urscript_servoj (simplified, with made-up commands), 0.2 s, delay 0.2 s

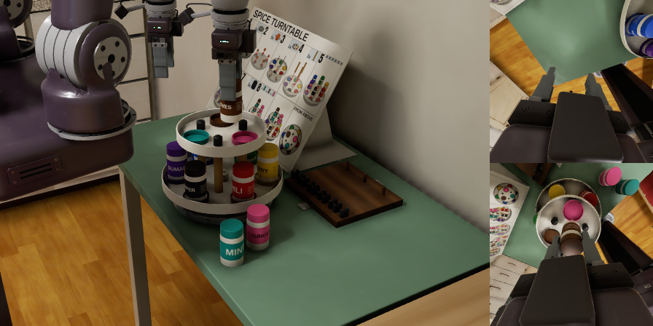R joints -16 10 27 109 -2 35 66, 380 -103 251, -1 -2 -100, -75 -66 2, 41. L joints 1 22 23 108 0 26 -43, 410 197 200, 1 0 -100, -67 -74 0, 60. Torso joints 792. Base. Camera -275 -1000 704, 53 69 -48, 79 -61 0
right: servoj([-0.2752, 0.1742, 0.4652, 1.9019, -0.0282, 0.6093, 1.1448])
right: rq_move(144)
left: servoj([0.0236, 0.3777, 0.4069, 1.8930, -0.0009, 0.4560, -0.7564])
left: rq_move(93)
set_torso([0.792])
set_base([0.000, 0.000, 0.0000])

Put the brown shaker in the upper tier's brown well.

right: servoj([-0.4093, 0.3101, 0.4340, 1.7465, -0.0019, 0.6442, 1.2518])
right: rq_move(161)
left: servoj([0.0236, 0.3763, 0.4073, 1.8947, 0.0008, 0.4554, -0.7579])
set_base([0.000, 0.000, 0.0001])
